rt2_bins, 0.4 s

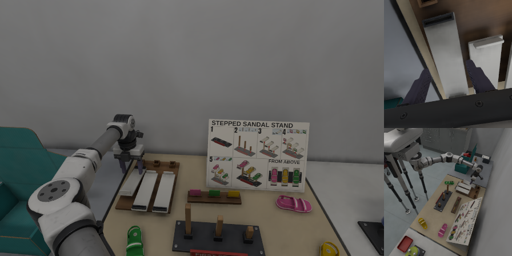R 806 266 83, -15 0 -99, -8 -100 1, 62. Base. Camera 259 2 671, 83 1 -56, 2 -100 0

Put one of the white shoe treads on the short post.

0 119 128 99 128 132 128 111 128 128 128
